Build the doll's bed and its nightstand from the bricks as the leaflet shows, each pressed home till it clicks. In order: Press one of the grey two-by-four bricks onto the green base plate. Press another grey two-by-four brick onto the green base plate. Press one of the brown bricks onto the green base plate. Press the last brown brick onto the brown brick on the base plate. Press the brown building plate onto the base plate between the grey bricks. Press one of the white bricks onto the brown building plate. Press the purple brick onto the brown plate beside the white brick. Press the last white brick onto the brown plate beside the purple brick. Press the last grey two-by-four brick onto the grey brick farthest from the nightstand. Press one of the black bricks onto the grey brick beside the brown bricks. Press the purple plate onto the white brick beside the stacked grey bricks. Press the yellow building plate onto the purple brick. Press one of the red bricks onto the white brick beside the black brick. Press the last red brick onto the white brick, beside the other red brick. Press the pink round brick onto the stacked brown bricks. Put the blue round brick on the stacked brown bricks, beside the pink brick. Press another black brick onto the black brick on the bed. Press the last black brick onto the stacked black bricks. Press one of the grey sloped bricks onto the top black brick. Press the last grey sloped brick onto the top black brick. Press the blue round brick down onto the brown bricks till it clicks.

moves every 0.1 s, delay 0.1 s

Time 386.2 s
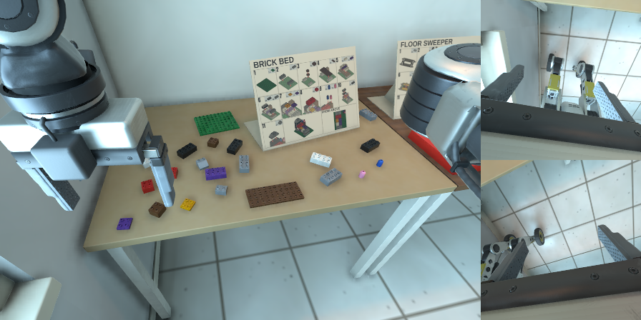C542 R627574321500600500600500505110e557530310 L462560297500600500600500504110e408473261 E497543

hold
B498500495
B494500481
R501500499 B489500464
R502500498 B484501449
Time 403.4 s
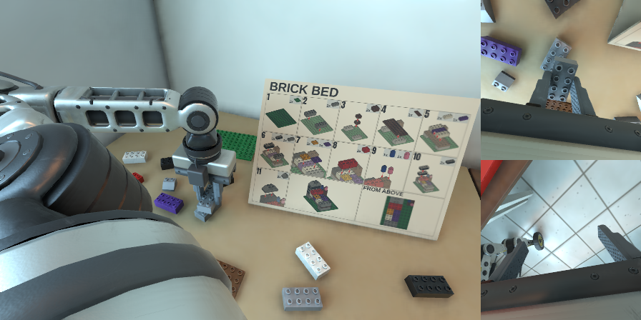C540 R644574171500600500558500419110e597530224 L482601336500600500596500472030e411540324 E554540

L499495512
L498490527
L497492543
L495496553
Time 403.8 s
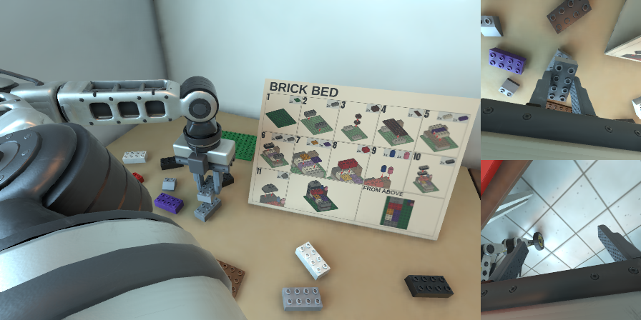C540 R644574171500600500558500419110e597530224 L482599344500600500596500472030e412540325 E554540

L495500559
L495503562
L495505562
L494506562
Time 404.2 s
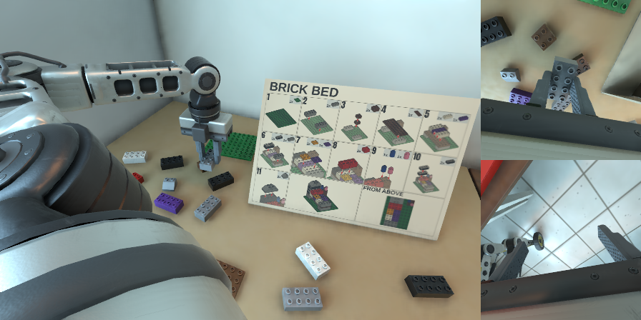C540 R644574171500600500558500419110e597530224 L480599370500600499596500472030e418537331 E554540

L494508562
L495510561
L495513557
Re499500500 L496516551e543493521
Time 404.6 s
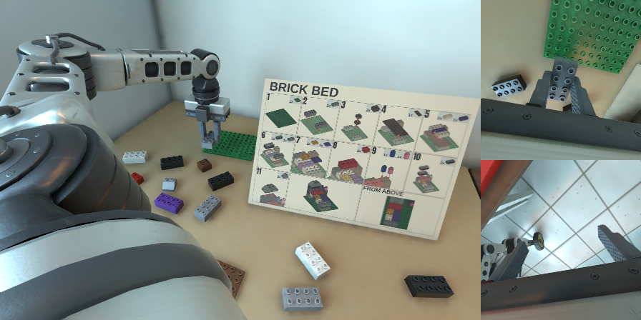C540 R644574171500600500558500419110e597530224 L477604399500600499596500472030e435532343 E554540

L497520534e534498515
L498520517e521503508
L498514506e508503504
hold
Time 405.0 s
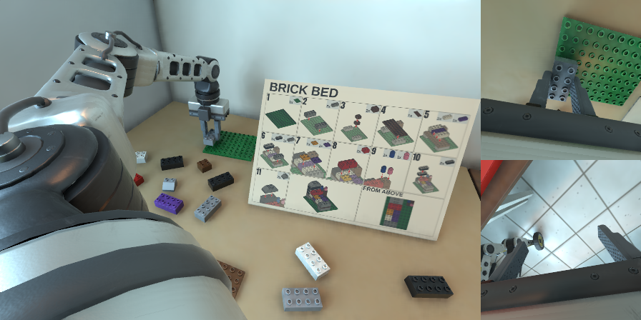C540 R644575171500600500558500419110e597531224 L476611409500600500596500472030e445533348 E554540

hold
hold
L500503499
L501506499
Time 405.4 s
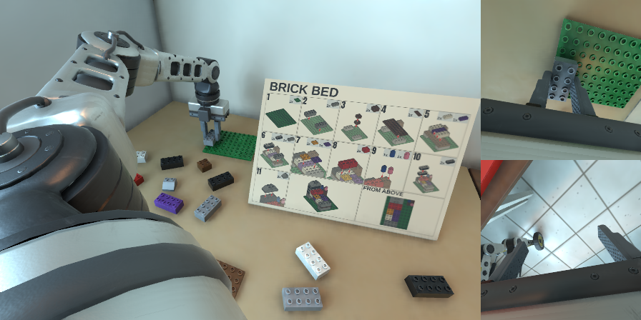C540 R644574171500600500558500419110e597530224 L476611409500600500596500472030e446533348 E554540

L501506499
L500505500
L500506500
L500509500
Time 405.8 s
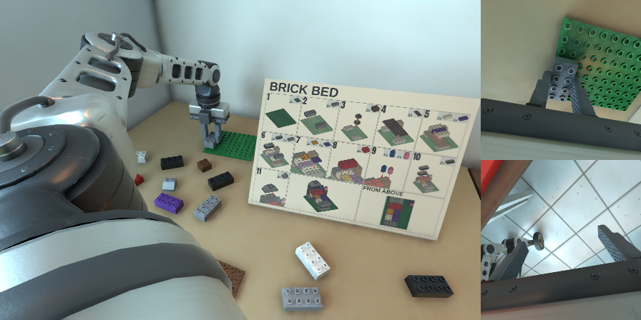C540 R644574171500600500558500419110e597530224 L477613409500600500596500472030e447533348 E554540

L499514500
L499519500
L499517500
L499516500
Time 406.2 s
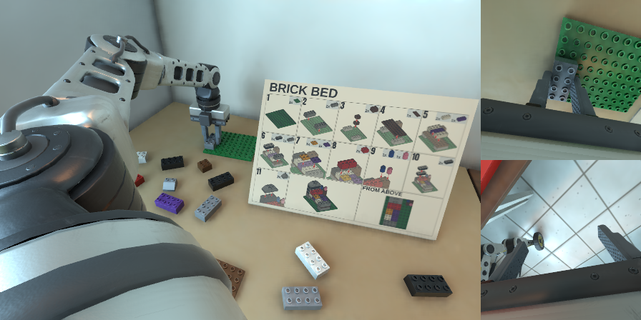C539 R644575171500600500558500419110e597531225 L477614410500600501596500472030e448534350 E554540

L499509500
L499502500
L500501500
hold
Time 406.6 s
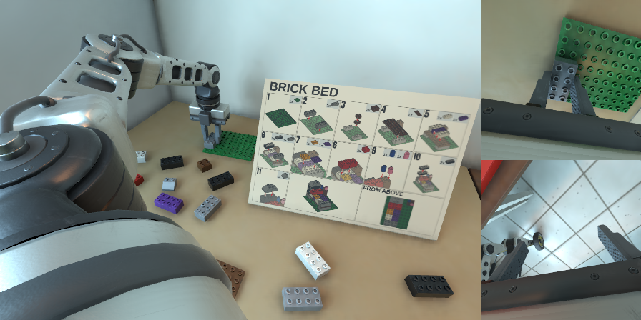C540 R644574171500600500558500419110e597530224 L477614409500600501596500472030e447533348 E554540

L500500499
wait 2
L499501500500500500510
L500501500500500500507
hold
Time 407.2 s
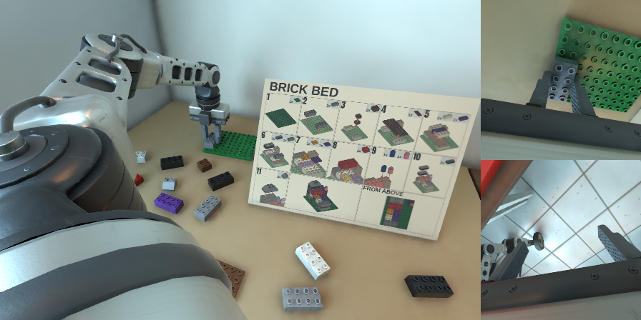C540 R644574171500600500558500419110e597530224 L476614409500600501596500472040e447534348 E554540

hold
L500497499
L500486497499499500500
L500475491499496500500
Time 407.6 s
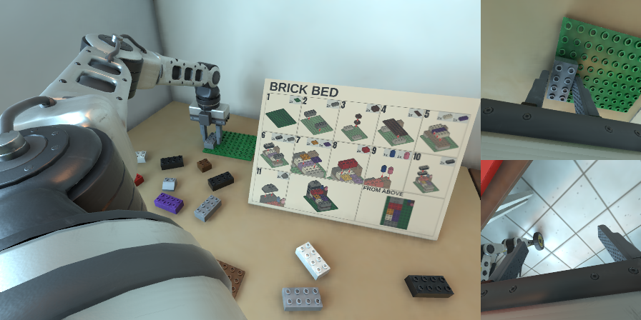C540 R644574171500600500558500419110e597530224 L477614409500600500596500472037e446533348 E554540

L501476470497487501500
L501483450495477501540
L502489442494471500540
L503494442494468500527
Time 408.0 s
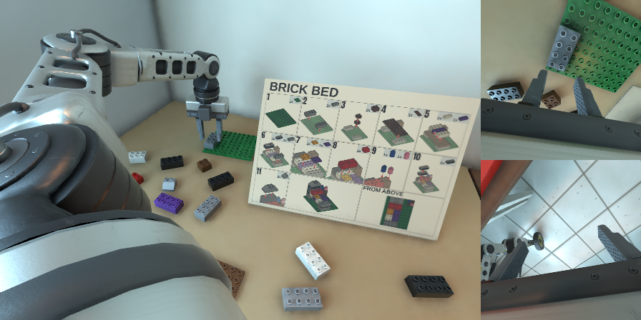C540 R644574171500600500558500419110e597530224 L477604397500600496600500491058e434532343 E554540

L503497444493467499500
L503498445493468498500e472515476
L503500445493468497500e472516474
L505502445494468496500e473515471
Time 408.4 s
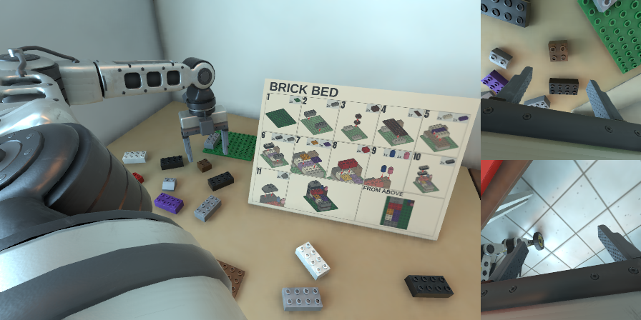C540 R644574171500600500558500419110e597530224 L478602372505599489592500538085e420537333 E554540

L503504444494469496500
L504506447495472496500
L503510458496479497500
L502511471497487498500
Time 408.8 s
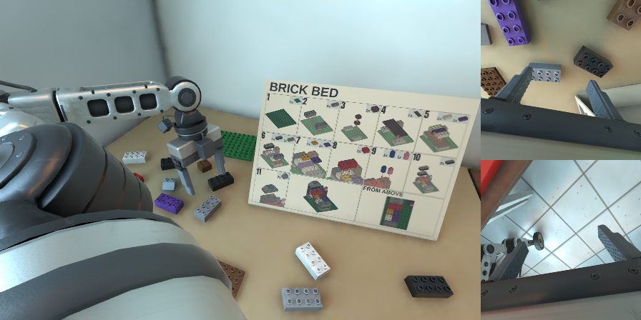C540 R644574171500600500558500419110e597530224 L479604349516598487566499575085e409543320 E554540

L501508485498494499500
hold
hold
hold
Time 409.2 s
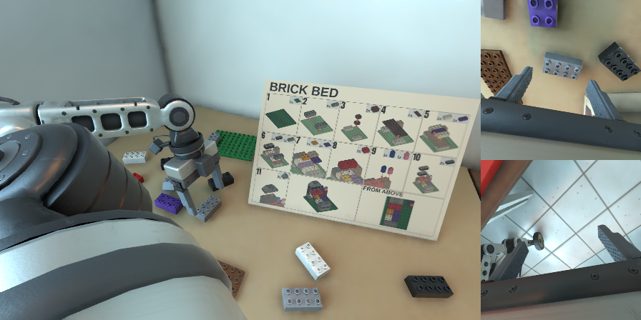C540 R644574171500600500558500419110e597530224 L480607341520597486557500582085e406543315 E554540

L500507500
L499514500e500503500
L499517500
L500516501
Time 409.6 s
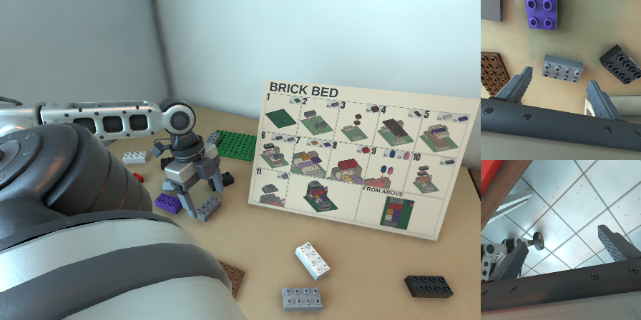C540 R644574171500600500558500419110e597530224 L480610341520597486557501582085e406544316 E554540

L500511500
L500506500
hold
L500501500
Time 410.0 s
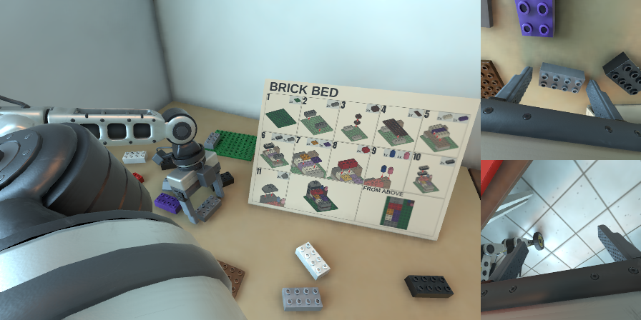C540 R644574171500600500558500419110e597530224 L480615341520597486557500582085e407543317 E554540

L500500500500500500460
L500500500500500500460
L500500500500500500460
L500500500500500500490
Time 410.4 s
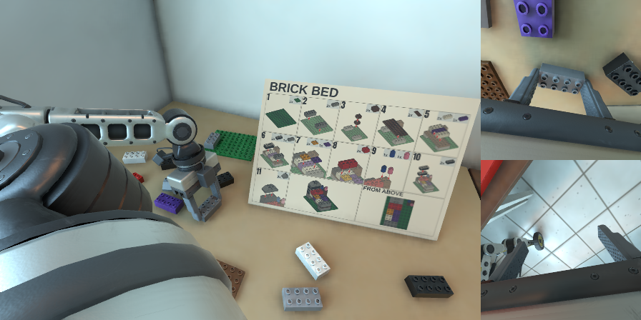C540 R644574171500600500558500419110e597530224 L480615341520597486557500582063e407543317 E554540

L500500500500500500490
L500500500500500500490
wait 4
L498488503500499500500
L496476508500498500500
L492472523500497500500e499503498
L490474539500496500500e504503506
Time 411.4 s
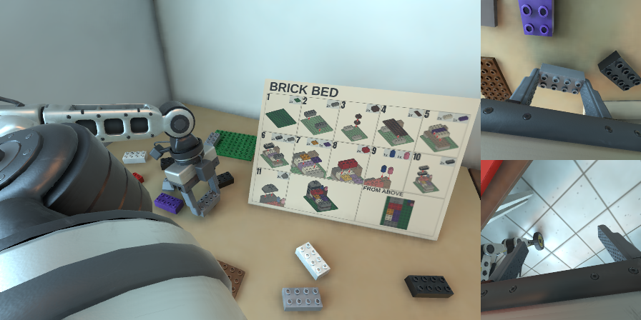C540 R644574171500600500558500419110e597530224 L479610343520597486556500583062e406543316 E554540

L492480550500494500500e510497516
L497487555500493500500e517493525
L505493557500493500500e523490531
L513497556501493500500
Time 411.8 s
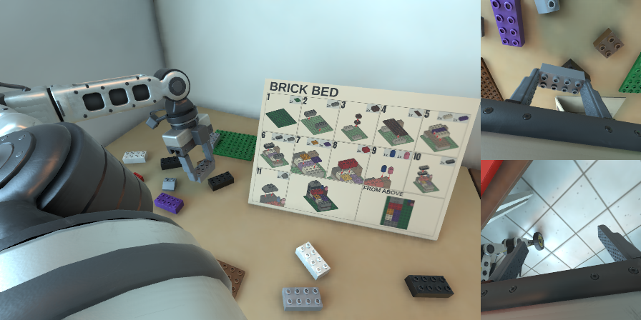C540 R644574171500600500558500419110e597530224 L476601363521597488548501588062e410543322 E554540

L523500553501492501500
L531503549501492501500
L539507543501493500500
L544510537501493500500
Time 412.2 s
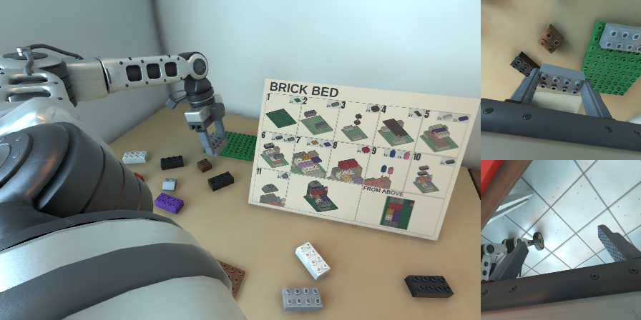C540 R644574171500600500558500419110e597530224 L487601388522597490537501593062e432533342 E554540

L545512528501494500500
L542515520501495500500
L528519511
L514520505501498500500
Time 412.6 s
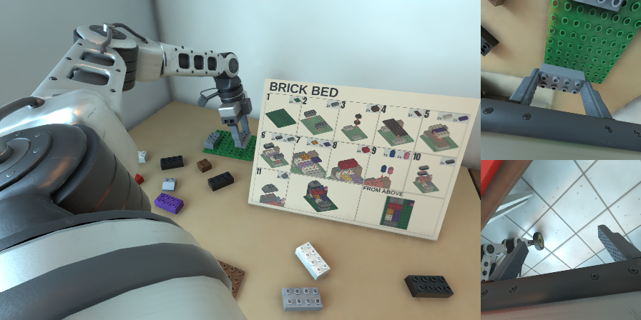C540 R644574171500600500558500419110e597530224 L504605399523597492530501595062e449530349 E554540

L504513501
hold
L500501500
hold
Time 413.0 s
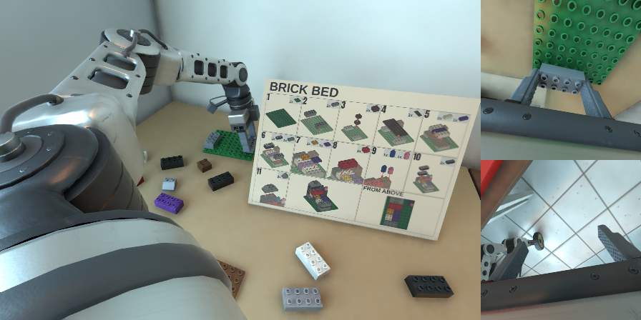C540 R644574171500600500558500419110e597530224 L508611400523597493528500596062e454532350 E554540

hold
L499503499
L499506499
L499506499
